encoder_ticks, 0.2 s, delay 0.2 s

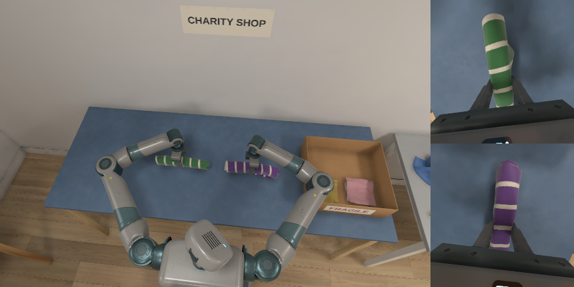R joints 92 38 -88 101 92 -93 -26, 611 -188 887, 0 0 -100, -100 0 0, 44. L joints 93 41 -89 102 93 -92 -29, 611 217 886, 0 0 -100, 100 0 0, 49. Torso joints 595. Base. Camera -88 -81 2245, 53 7 -85, 11 -99 -2
3099,2476,1052,3202,3098,985,1749,44,3110,2514,1035,3209,3105,997,1720,49,595,0,0,2048

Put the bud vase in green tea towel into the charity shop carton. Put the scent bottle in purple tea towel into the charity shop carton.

3143,2473,1047,3194,3137,969,1746,39,3150,2511,1036,3200,3139,976,1717,44,589,0,0,2048
